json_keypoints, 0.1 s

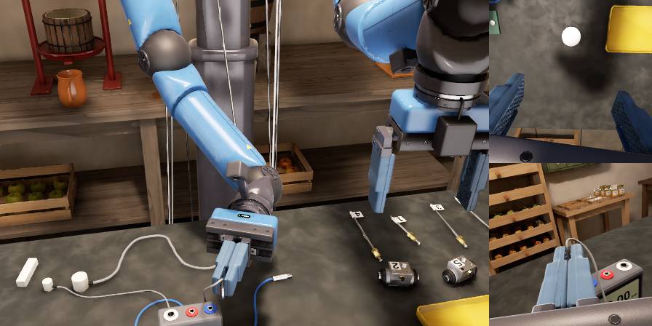R 667 -10 177, 96 -28 0, -28 -96 0, 5. L 683 216 312, 0 0 -100, 0 100 0, 94. Camera 1141 -13 633, -86 5 -51, 5 100 1
{"right": {"points": [551.9, 23.2, 176.6, 670.5, 1.4, 176.7, 663.7, -22.2, 176.7]}, "left": {"points": [682.7, 216.1, 432.2, 682.5, 273.0, 312.2, 682.6, 159.0, 312.3]}}

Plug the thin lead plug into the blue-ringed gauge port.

{"right": {"points": [552.4, 8.2, 172.0, 670.5, -15.6, 172.3, 664.8, -35.3, 172.2]}, "left": {"points": [682.6, 215.7, 432.3, 682.6, 272.7, 312.3, 682.6, 158.7, 312.3]}}
